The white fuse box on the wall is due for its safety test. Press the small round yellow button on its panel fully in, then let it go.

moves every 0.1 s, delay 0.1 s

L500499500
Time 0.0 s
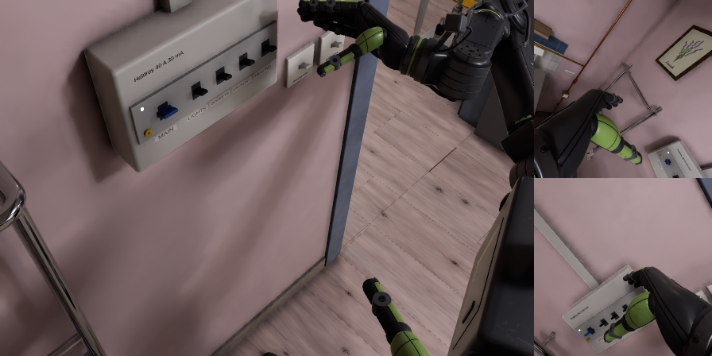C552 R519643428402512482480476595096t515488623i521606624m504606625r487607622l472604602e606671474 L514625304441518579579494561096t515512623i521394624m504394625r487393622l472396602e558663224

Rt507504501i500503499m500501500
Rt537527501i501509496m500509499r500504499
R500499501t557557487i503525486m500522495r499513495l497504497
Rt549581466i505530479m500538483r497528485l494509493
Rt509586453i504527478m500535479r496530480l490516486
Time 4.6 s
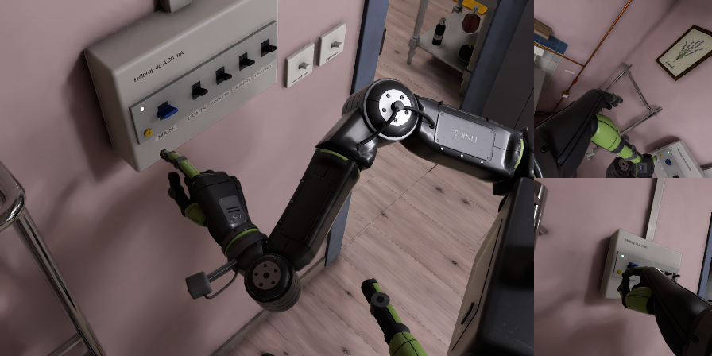C552 R467682385435554553494427568000t532578594i529610621m505540564r490538559l478538555e543659403 L513625304441518579579494561096t515512623i521394624m504394625r487393622l472396602e558663224

R502499501
hold
R501499502
R497498507
R493498513
R492498515
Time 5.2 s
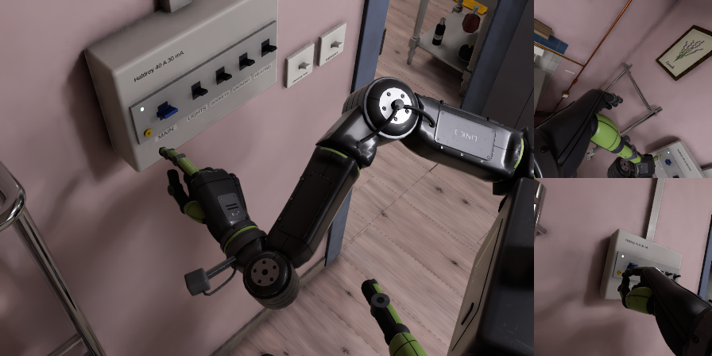C552 R466682386435554553494427568000t532578594i529610621m505540564r490538559l478538555e543658404 L513625304441518579579494561096t515512623i521394624m504394625r487393622l472396602e558663224

R492498515
R492499512
R494499510
R495499508
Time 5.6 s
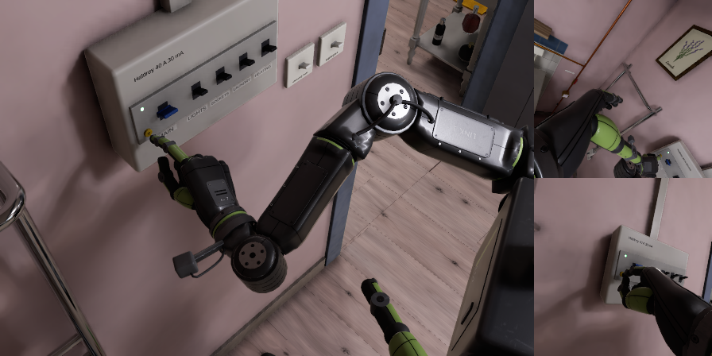C552 R462681392435554553495427568000t532578594i529610621m505540564r490538559l478538555e543659406 L513625304441518579579494561096t515512623i521394624m504394625r487393622l472396602e558663224

R495499508
R494500508
R492500510
R491501512
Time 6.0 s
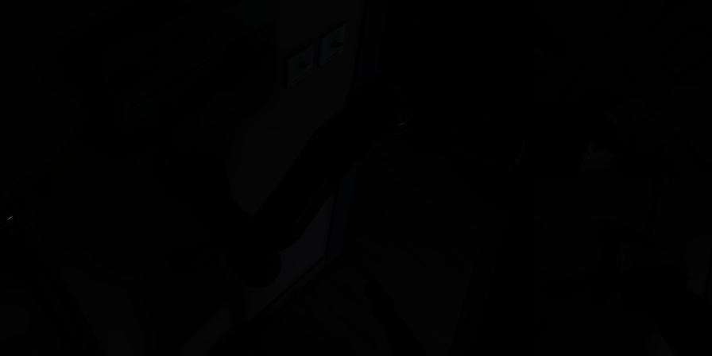C552 R460681394434553553495427568000t532578594i527608622m505540564r490538559l478538555e543659407 L514625303441518579579494561096t515512623i521394624m504394625r487393622l472396602e558663224

R491502512499500498500i503503499
R491503513
R490504513i504506498 L496500505
Ri505508498
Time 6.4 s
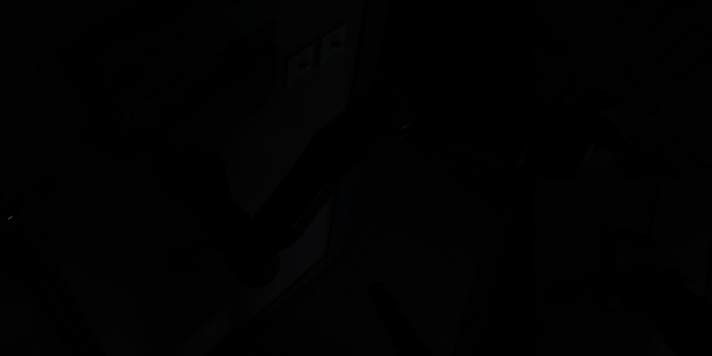C552 R460680394434552554496425567000t532578594i526605623m505540564r490538559l478538555e543660407 L515625303441518579579494561096t515512623i521394624m504394625r487393622l472396602e558663224

Ri506509497
hold
Ri507509497
Ri507509497
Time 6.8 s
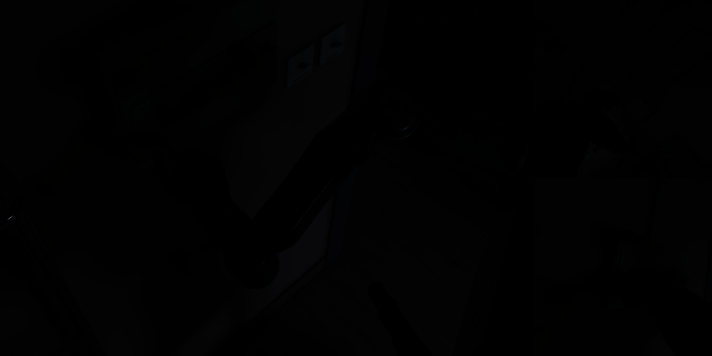C552 R460680394433551555497425566000t532578594i526605623m505540564r490538559l478538555e543660407 L515625303441518579579494561096t515512623i521394624m504394625r487393622l472396602e558662224

Ri508510496
Ri509510496
R494503510496498497500i509511495
R499502505495498498500i509512495e502500510 L496500504
R510498498493496499500i509512494e501502515
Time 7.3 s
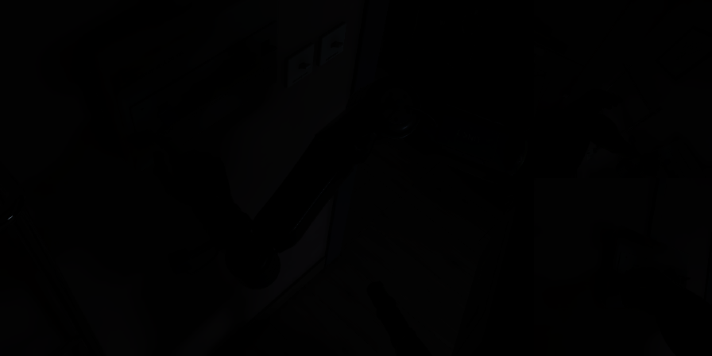C552 R460681394433551554497425567000t532578594i528607622m505540564r490538559l478538555e543660407 L514625304441518579579494561096t515512623i521394624m504394625r487393622l472396602e558662225

R523493490492495501500i507512495e503500518
R538487485492494504500i504505497e510484514 L503498501
R546484484492494506500i495496502e518464505
R544485486494495505500i492491504e521460499 L506498498
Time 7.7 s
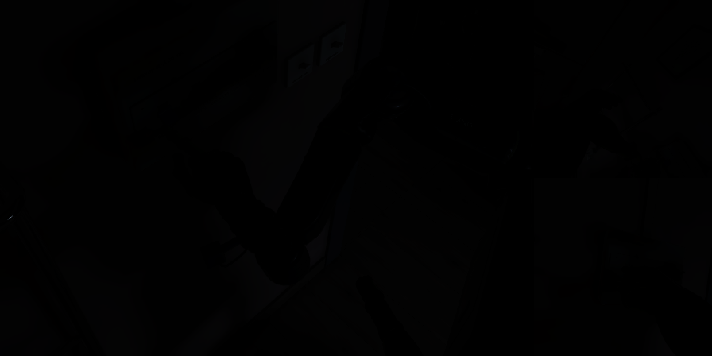C552 R470679390427553544495432573000t532578594i537618618m505540564r490538559l478538555e544658414 L512625305441518579579494561096t515512623i521394624m504394625r487393622l472396602e558663224

R536488490495496504500i494494502e519467496
R522493495496498502500i497494501e513479497 L500500501
R512496498497499501500i499501498e507488497
R505499500i500503498e503496498
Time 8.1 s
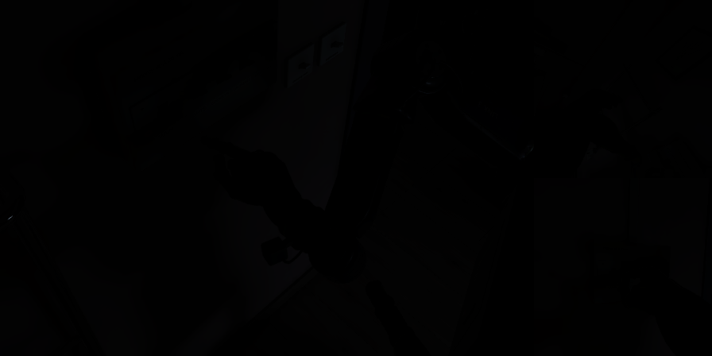C552 R483675385422551537495436577000t532578594i529607624m505540564r490538559l478538555e552645413 L514625304441518579579494561096t515512623i521394624m504394625r487393622l472396602e558663224

R502499501
hold
hold
R501499501
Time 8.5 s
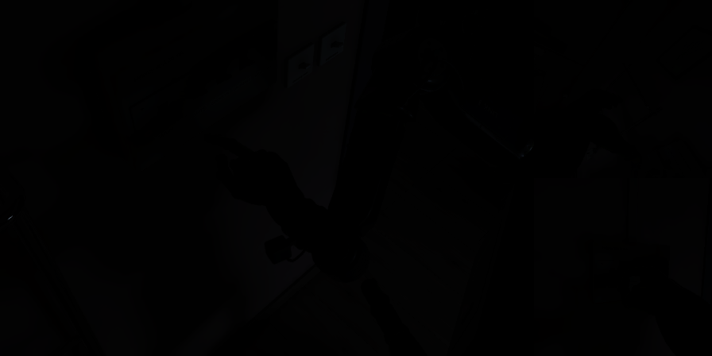C552 R484674385422551536495437578000t532578594i529610622m505540564r490538559l478538555e553643413 L513625304441518579579494561096t515512623i521394624m504394625r487393622l472396602e558663224

hold
hold
R500499501
hold
hold
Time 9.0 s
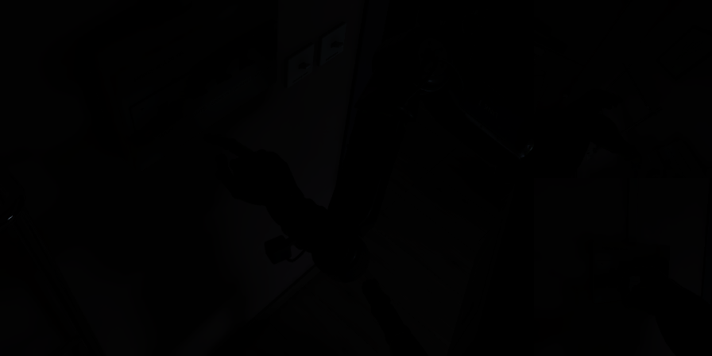C552 R484674385422551536495437578000t532578594i529610622m505540564r490538559l478538555e553643413 L513625304441518579579494561096t515512623i521394624m504394625r487393622l472396602e558663224

hold
hold
hold
hold
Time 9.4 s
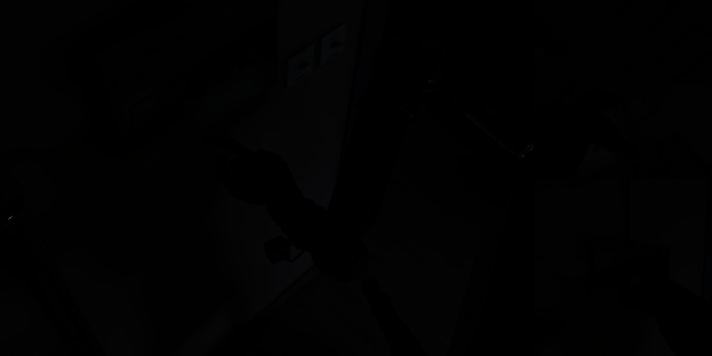C552 R483674385422551536495437578000t532578594i529610622m505540564r490538559l478538555e553644413 L513625304441518579579494561096t515512623i521394624m504394625r487393622l472396602e558663224

hold
hold
hold
hold
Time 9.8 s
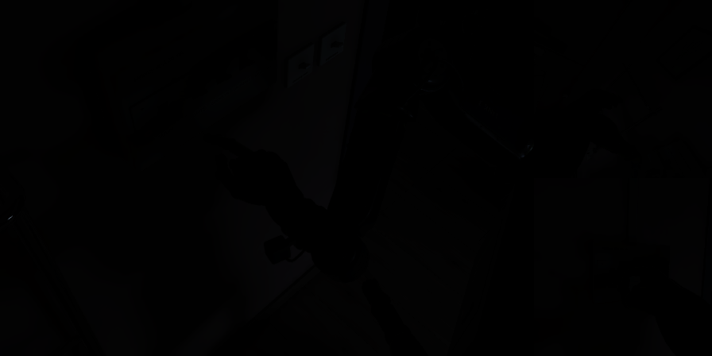C552 R483674385422551536495437578000t532578594i529610622m505540564r490538559l478538555e553644413 L513625304441518579579494561096t515512623i521394624m504394625r487393622l472396602e558663224

done
